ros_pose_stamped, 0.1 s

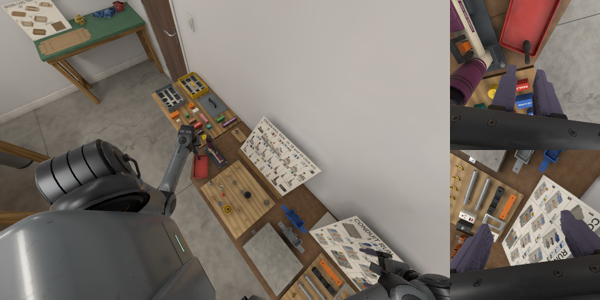R 510 -392 389, 0 0 -100, 74 67 0, 94. L 272 480 177, 0 -1 -100, -91 41 0, 25. Base. Camera 195 48 1054, 24 33 -91, 81 -59 0
right_pose: {position: {x: 0.5104, y: -0.3919, z: 0.3892}, orientation: {x: 0.405, y: 0.914, z: 0.002, w: 0.000}}
right_gripper: {position: 0.0940}
left_pose: {position: {x: 0.2723, y: 0.4802, z: 0.1774}, orientation: {x: 0.545, y: -0.838, z: 0.002, w: 0.003}}
left_gripper: {position: 0.0252}
base: {forward: 0.0000, left: 0.0000, turn_left: 0.000}

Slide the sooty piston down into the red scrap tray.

right_pose: {position: {x: 0.5107, y: -0.3916, z: 0.3892}, orientation: {x: 0.405, y: 0.914, z: 0.002, w: 0.000}}
left_pose: {position: {x: 0.2686, y: 0.4802, z: 0.1534}, orientation: {x: 0.504, y: -0.863, z: 0.000, w: -0.001}}
base: {forward: -0.0001, left: 0.0001, turn_left: 0.000}
